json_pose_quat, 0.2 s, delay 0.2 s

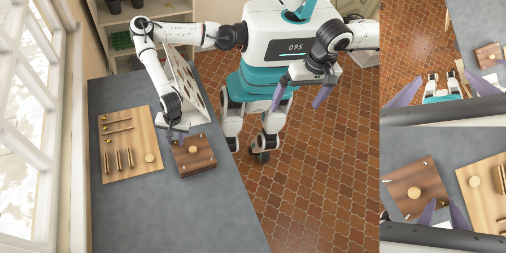R 308 -459 892, 0 0 -100, -30 -96 0, 40. L 368 -56 1165, 0 0 -100, 0 -100 0, 128. Base. Camera 832 -431 1769, -56 4 -83, 8 100 -1
{"right": {"position": [0.308, -0.459, 0.892], "rotation": [0.001, 0.989, -0.150, 0.001], "gripper": 0.040}, "left": {"position": [0.368, -0.056, 1.165], "rotation": [0.000, 1.000, 0.000, 0.000], "gripper": 0.128}, "base": [0.000, 0.000, 0.000]}

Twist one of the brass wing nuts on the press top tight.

{"right": {"gripper": 0.000}}
